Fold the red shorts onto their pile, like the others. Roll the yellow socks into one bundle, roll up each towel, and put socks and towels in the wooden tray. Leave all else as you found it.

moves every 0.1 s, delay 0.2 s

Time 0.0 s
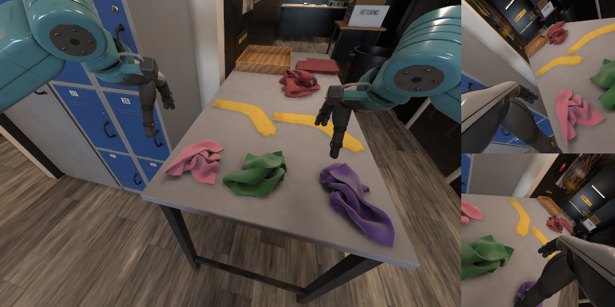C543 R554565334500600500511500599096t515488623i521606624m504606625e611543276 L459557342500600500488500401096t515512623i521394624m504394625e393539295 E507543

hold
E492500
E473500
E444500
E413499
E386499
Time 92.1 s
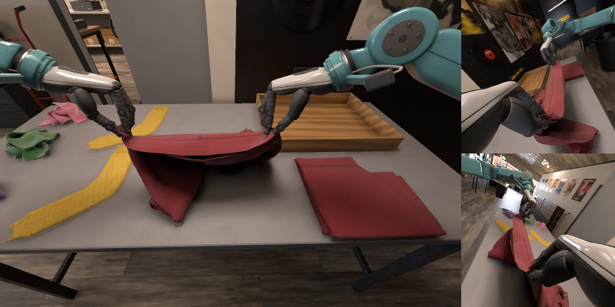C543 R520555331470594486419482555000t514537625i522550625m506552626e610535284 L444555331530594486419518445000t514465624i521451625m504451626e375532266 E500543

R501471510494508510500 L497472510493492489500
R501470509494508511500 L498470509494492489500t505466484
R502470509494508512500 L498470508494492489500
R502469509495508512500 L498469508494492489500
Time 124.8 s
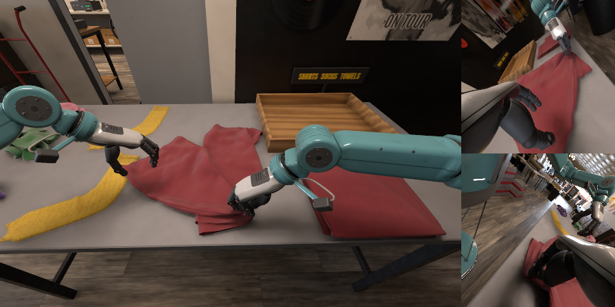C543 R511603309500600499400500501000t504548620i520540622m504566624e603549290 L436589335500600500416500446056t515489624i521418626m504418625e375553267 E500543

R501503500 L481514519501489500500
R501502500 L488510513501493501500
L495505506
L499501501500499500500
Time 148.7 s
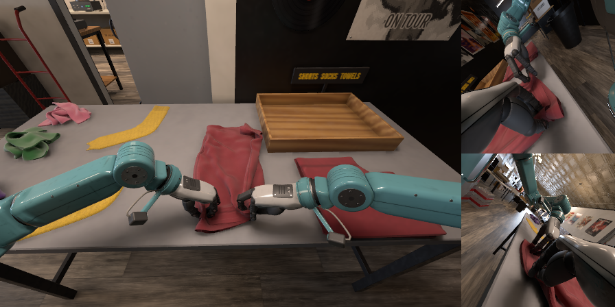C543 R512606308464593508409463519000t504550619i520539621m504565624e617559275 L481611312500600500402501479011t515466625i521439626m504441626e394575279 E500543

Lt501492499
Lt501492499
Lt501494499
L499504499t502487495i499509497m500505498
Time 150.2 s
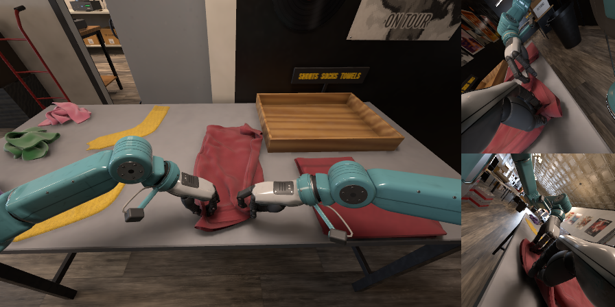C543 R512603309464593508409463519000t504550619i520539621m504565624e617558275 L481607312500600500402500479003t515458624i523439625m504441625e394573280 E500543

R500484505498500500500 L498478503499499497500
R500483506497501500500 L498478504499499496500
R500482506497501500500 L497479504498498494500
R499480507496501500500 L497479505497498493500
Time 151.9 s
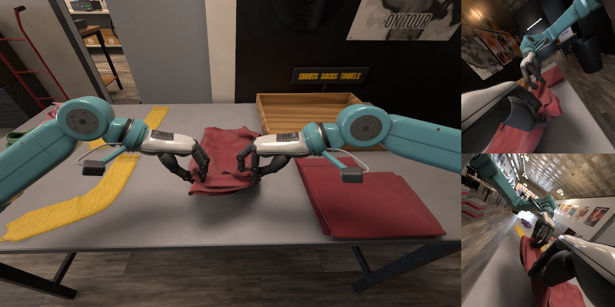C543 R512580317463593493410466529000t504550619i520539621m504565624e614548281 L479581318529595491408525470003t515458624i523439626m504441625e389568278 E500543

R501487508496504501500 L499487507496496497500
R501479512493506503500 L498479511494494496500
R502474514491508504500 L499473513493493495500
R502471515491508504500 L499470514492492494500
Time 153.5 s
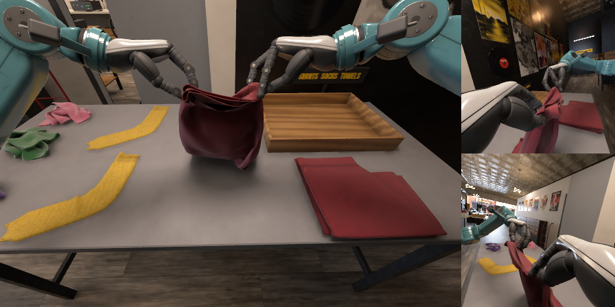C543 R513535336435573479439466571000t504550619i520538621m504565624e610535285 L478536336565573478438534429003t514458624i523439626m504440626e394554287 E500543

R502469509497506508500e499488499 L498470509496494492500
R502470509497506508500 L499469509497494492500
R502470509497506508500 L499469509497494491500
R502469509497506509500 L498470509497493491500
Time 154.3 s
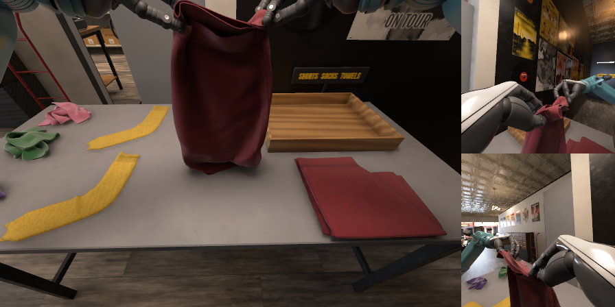C543 R514509344417554485460462583000t504550619i520538621m504565624e608528285 L478510344583553486461539417003t514457624i523439626m504440626e396547290 E500543

R502470506499506510500 L499471507499495491500
R502476505499505508500 L499475505500496492500
R501483504500504506500e500492498 L499483504500496495500
R501491502 L499490502500498497500
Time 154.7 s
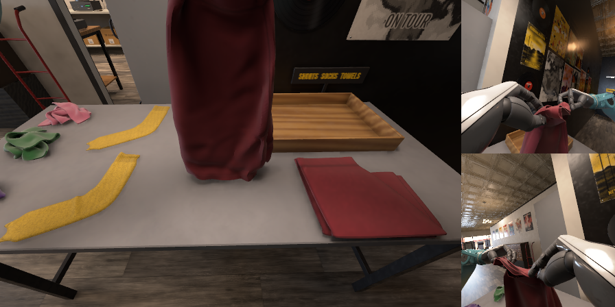C543 R514495347409541492473459587000t504551619i520538621m504565624e607524285 L478496347591541491473542413003t514457624i523439626m504440626e398542292 E500543

hold
R501499500
hold
hold
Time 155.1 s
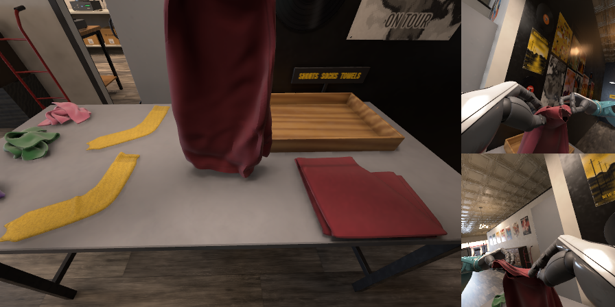C543 R514492348408538493476458587000t504551619i520538621m504565624e607523284 L478493348592539493476542413003t514457624i523439626m504440626e398541292 E500543

hold
hold
hold
hold
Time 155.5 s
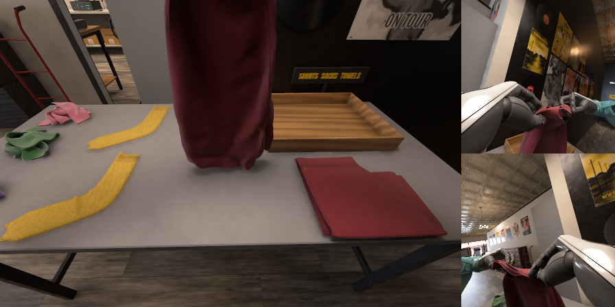C543 R514492348408538493476458587000t504551619i520538621m504565624e607523284 L478493348592539493476542413003t514457624i523439626m504440626e398541292 E500543

hold
R500497502 L500498502
R500494505 L500495505
R500490508 L499493508
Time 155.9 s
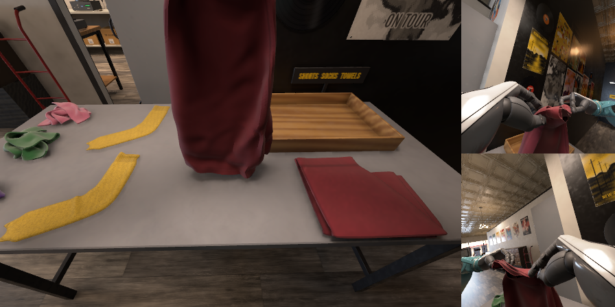C543 R514492348408538493476458587000t504551619i520538621m504565624e607523284 L478493348592539493476542413003t514457624i523439626m504440626e398541292 E500543

R500489510 L499491510
R500487511 L499490511
R500487511 L499490511
R500489509 L499492509
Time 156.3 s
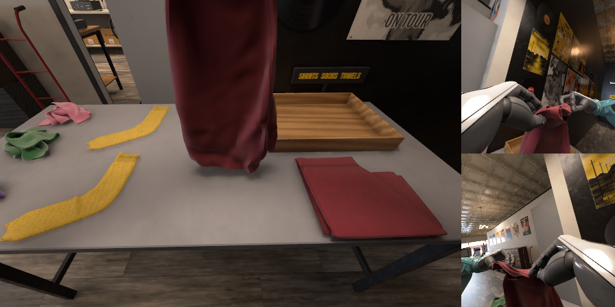C543 R514488352408539493476458587000t504551619i520538621m504565624e603521287 L478490351592539493475542413003t514457624i523439626m504440626e401538294 E500543

R500493506 L499494506
R500496503 L499497503
R501498501
hold
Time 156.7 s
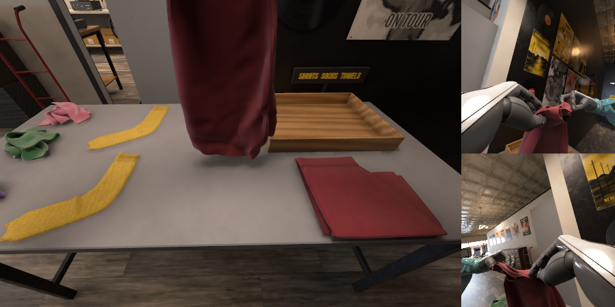C543 R514484355408538493476458587000t504551619i520538621m504565624e598519289 L477487355592539493475542413003t514457624i523439626m504440626e405535295 E500543

hold
hold
B500498500
B499491500
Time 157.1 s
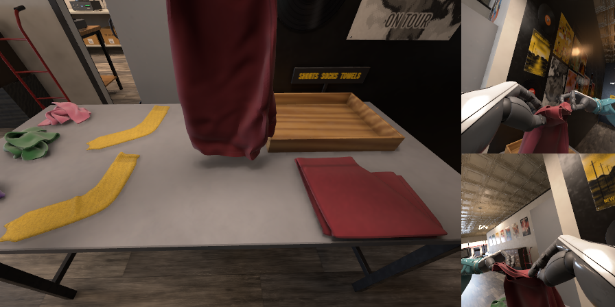C543 R514484355408538493476458587000t504551619i520538621m504565624e598519289 L477487355592539493476542413003t514457624i523439626m504440626e405535295 E500543

B497481500
B496470500
B495460499
B494452499
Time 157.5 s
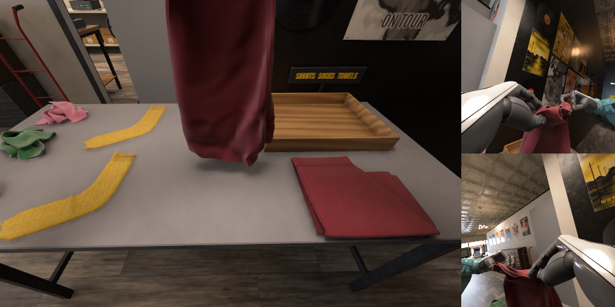C543 R514484355408539493476458587000t504551619i520538621m504565624e597519289 L477487355592538493476542413003t514457624i523439626m504440626e404535295 E500543

B493446499
B492441500
B492438500
B492437499
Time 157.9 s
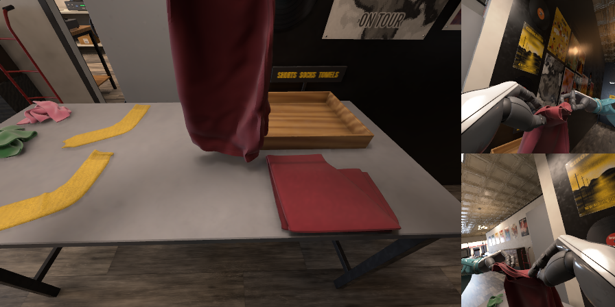C543 R514484355408538493476458587000t504551619i520538621m504565624e595519290 L477487355592538493476542413003t514457624i523439626m504440626e402535296 E500543

B491437499
L499499500 B492439499
B493444499
B493450500
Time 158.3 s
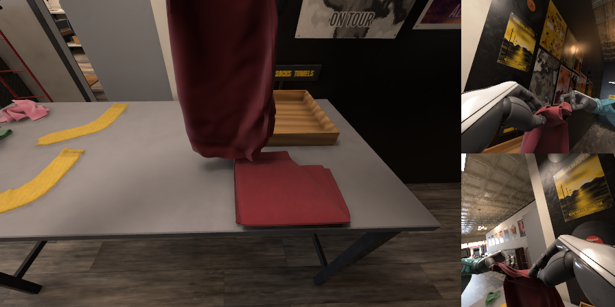C543 R514484355408538493476458587000t504551619i520538621m504565624e598519289 L477487355592539493476542413003t514457624i523439626m504440626e405535295 E500543

B494456500
B495464500
B497474499
B498485499
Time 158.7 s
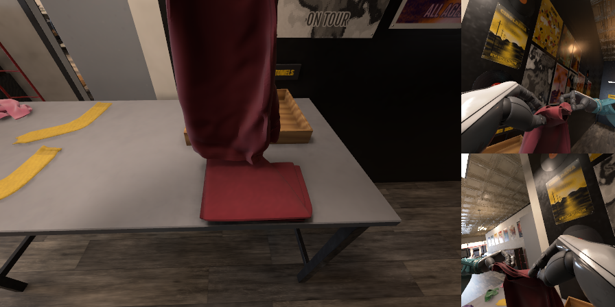C543 R514484355408538493476458587000t504551619i520538621m504565624e596519290 L477487355592539493476542413003t514457624i523439626m504440626e403535296 E500543

hold
hold
hold
hold
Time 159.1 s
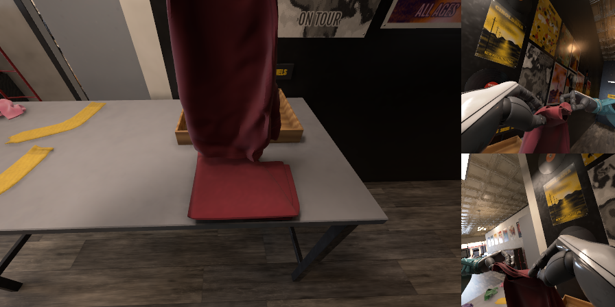C543 R514484355408538493476458587000t504551619i520538621m504565624e598519289 L477487355592539493476542413003t514457624i523439626m504440626e405535295 E500543

hold
hold
hold
R500500500
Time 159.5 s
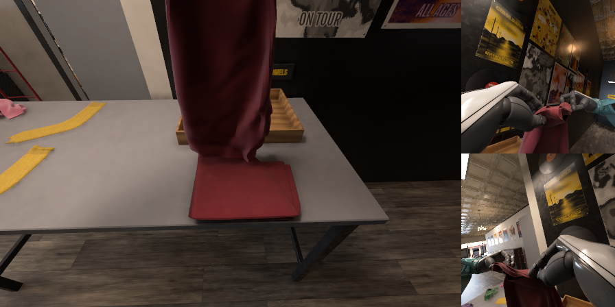C543 R514484355408538493476458587000t504551619i520538621m504565624e598519289 L477487355592539493476542413003t514457624i523439626m504440626e405535295 E500543

hold
hold
hold
hold
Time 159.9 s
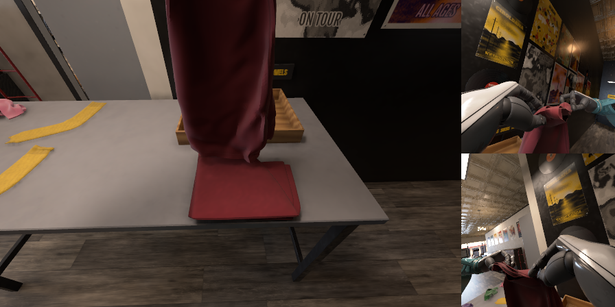C543 R514484355408538494476458587000t504551619i520538621m504565624e598519289 L477487355592539493476542413003t514457624i523439626m504440626e405535295 E500543

hold
hold
hold
hold
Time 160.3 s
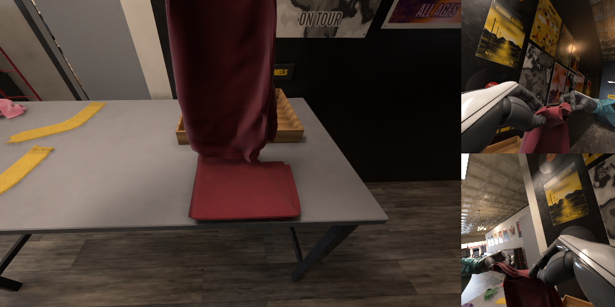C543 R514484355408538493476458587000t504551619i520538621m504565624e598519289 L477487355592539493476542413003t514457624i523439626m504440626e405535295 E500543

hold
hold
hold
hold
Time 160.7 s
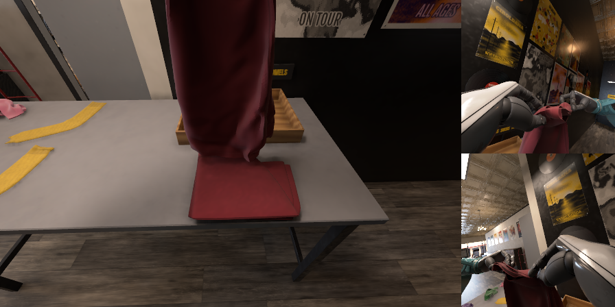C543 R514484355408538493476458587000t504551619i520538621m504565624e598519289 L477487355592539493476542413003t514457624i523439626m504440626e405535295 E500543

hold
hold
hold
hold
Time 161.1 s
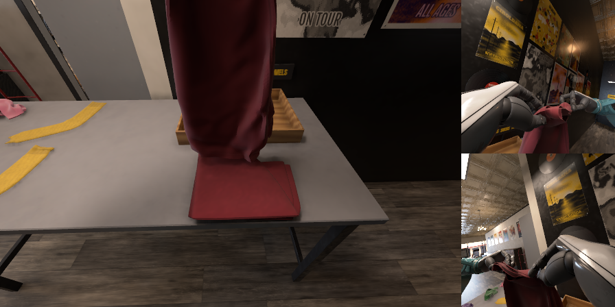C543 R514484355408538493476458587000t504551619i520538621m504565624e598519289 L477487355592539493476542413003t514457624i523439626m504440626e405535295 E500543

hold
hold
hold
hold
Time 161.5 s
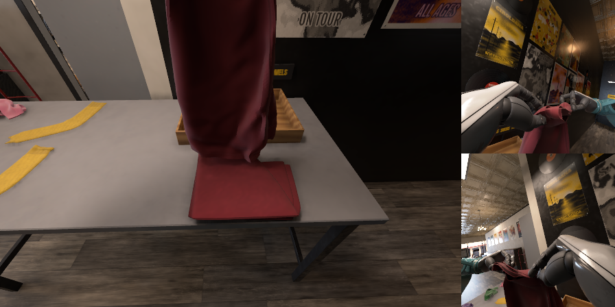C543 R514484355408538493476458587000t504551619i520538621m504565624e598519289 L477487355592539493476542413003t514457624i523439626m504440626e405535295 E500543

hold
hold
hold
hold
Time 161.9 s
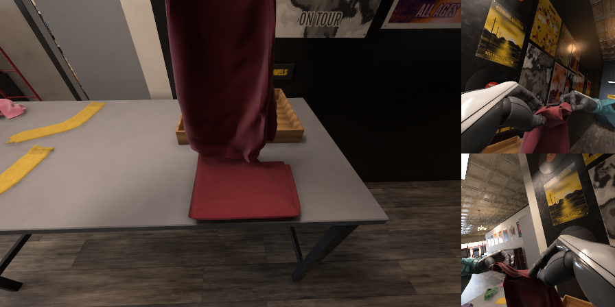C543 R514484355408538493476458587000t504551619i520538621m504565624e598519289 L477487355592539493476542413003t514457624i523439626m504440626e405535295 E500543

hold
hold
hold
hold
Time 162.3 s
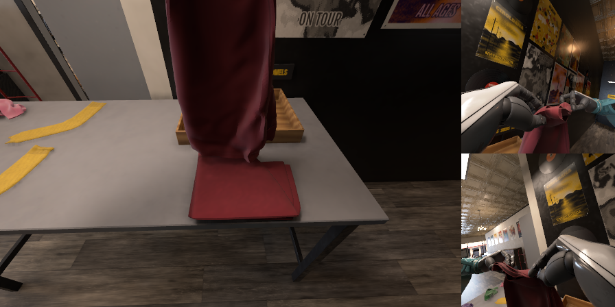C543 R514484355408538493476458587000t504551619i520538621m504565624e598519289 L477487355592539493476542413003t514457624i523439626m504440626e405535295 E500543

hold
hold
hold
hold
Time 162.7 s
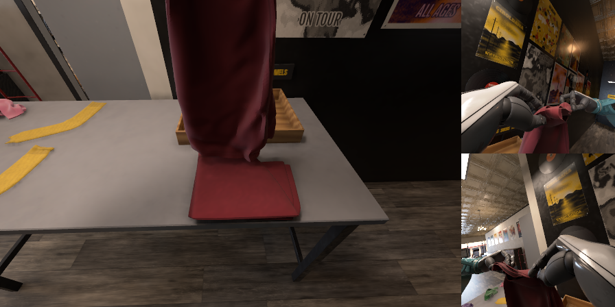C543 R514484355408538493476458587000t504551619i520538621m504565624e598519289 L477487355592539493476542413003t514457624i523439626m504440626e405535295 E500543

hold
hold
R504500504 L504500504
R509500509 L509500509
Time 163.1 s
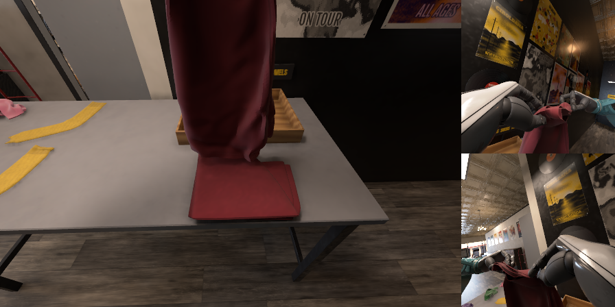C543 R514484355408538493476458587000t504551619i520538621m504565624e598519289 L477487355592539493476542413003t514457624i523439626m504440626e405535295 E500543

R515502514 L514501514500499500500
R518504516 L518503516
R519508515 L519506515500499500500
R516513511 L516510511
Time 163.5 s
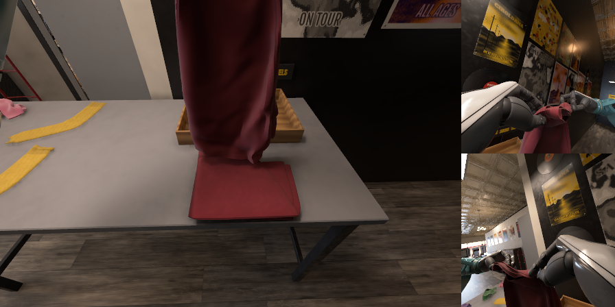C543 R519485361408538493476458587000t504551619i520538621m504565624e596520291 L483488360592539493476542413003t514457624i523439626m504440626e411533298 E500543

R510518501499500500500 L510516501499499500500
R504521491498500499500 L504520491498499500500
R501522484497500499500 L500522485497499500500
R501522483497500499500 L500522483496500500500
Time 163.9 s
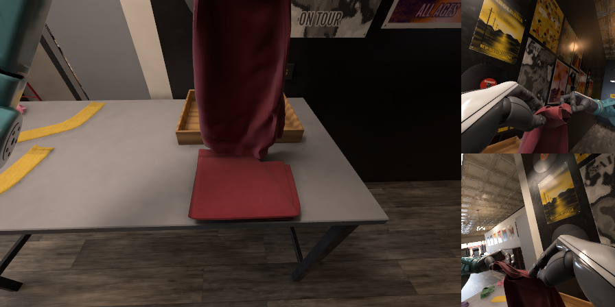C543 R524491362408538493476459588000t504551619i520538621m504565624e598524291 L488493362592539494477541412003t514457624i523439626m504440626e413535299 E500543

R501522483496500499500e520507486 L500522483496500501500
R500521482496499499500 L500521482496500501500
R499520480496499499500 L499520480496500501500e482510490
R498519480496500499500 L498519480496501501500
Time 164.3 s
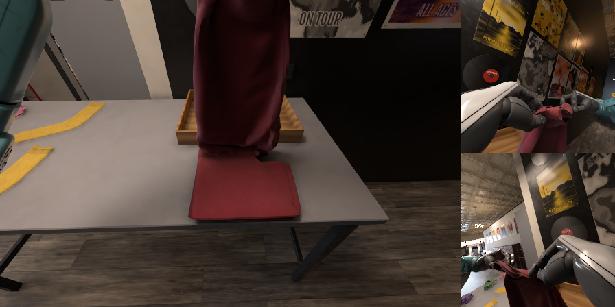C543 R524502354409539491476464590000t504551619i520538621m504565624e609529284 L488504354592539492477536409003t513457624i523439626m504440626e404545295 E500543

R498518480496500499500 L497518480496501501500
R498518480496500498500 L497518480496500501500
R498517479496499498500 L497518479495500502500
R497517478495499499500 L497517479495500502500
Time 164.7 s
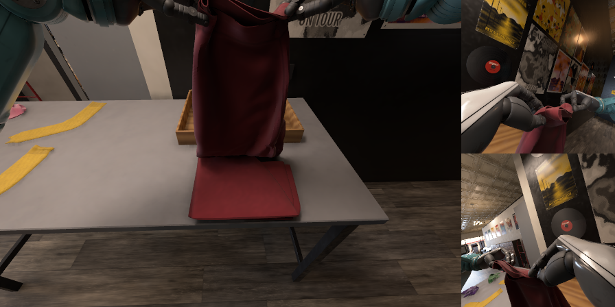C543 R523510346409540489475469592000t504551619i520538621m504565624e614531280 L487512346591540490476531408003t513457624i523439626m504440626e398548292 E500543

R497518479495500499500 L497517479495500501500
R498517479495500498500 L497518479495501501500
R498517479495499498500 L497517479495501502500
R498517479496500499500 L498517479495500502500
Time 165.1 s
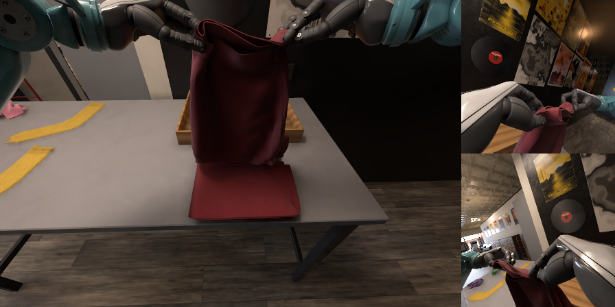C543 R522517337410541486475476594000t504551619i520538621m504565624e619532275 L486519337590541487476523406003t513457624i523439626m504440626e392551286 E500543

R498518479495500499500e509498486 L498517479495500501500
R498517479495499498500 L497517479495500501500
R498517479495499498500 L497517479495500501500
R498518479495500498500 L498517479495500502500
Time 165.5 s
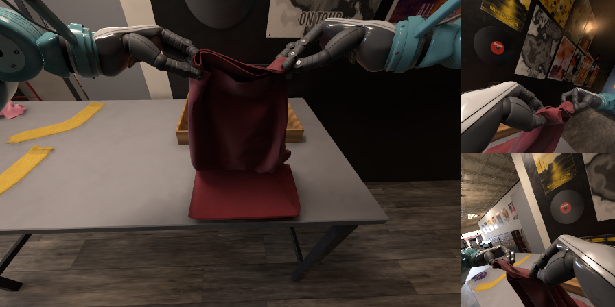C543 R521525328411541483474484595000t504551619i520538621m504565624e623533269 L485527328590541484476516404003t513457624i523439626m504439626e386554281 E500543

R498518479495500498500 L498517479495501502500
R498517478495500499500 L498517479495501502500e487499485
R498517478495500499500 L497517479494500501500
R498516479495500498500 L498516479495500501500
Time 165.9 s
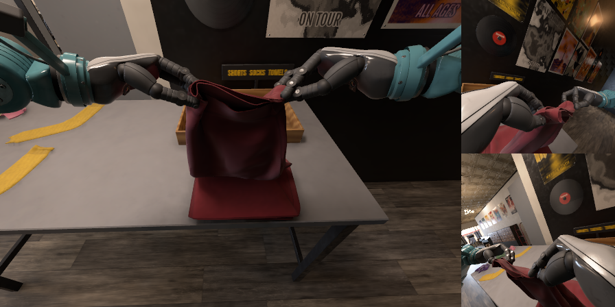C543 R520534317412542479474492596000t504551619i520538621m504565624e627534262 L484536317588542480475507403003t512457624i523440626m504439626e380555273 E500543

R498513483495499498500 L498514483496500502500
R499509488496499499500 L498510488497500501500
R500505494 L499505494
hold
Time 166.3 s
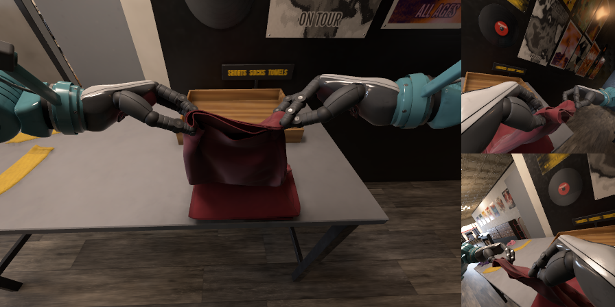C543 R519540310412542476473499596000t504551619i520538621m504565624e628534259 L483542310588542478475501403003t512457624i523440625m504439626e376555268 E500543

R500500500
hold
R500500500
hold
hold
L499499500
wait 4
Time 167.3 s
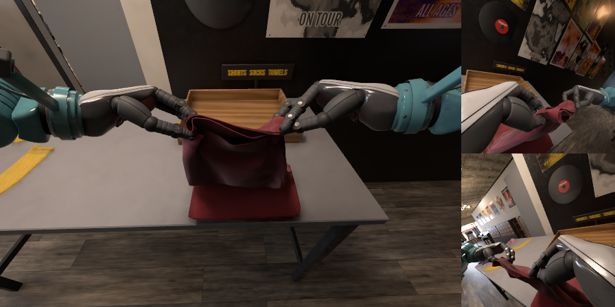C543 R519540309413542476473500596000t504551619i520538621m504565624e628534259 L483542309588542478475501403003t512457624i523440625m504439626e376555267 E500543

R500504495 L500503495499500501500
R500508490499500500500 L500507490498500501500
R501514486497500499500 L500512486497500500500
R500519486496500499500 L499516486496500501500
R499520498494500498500 L499518497493500502500
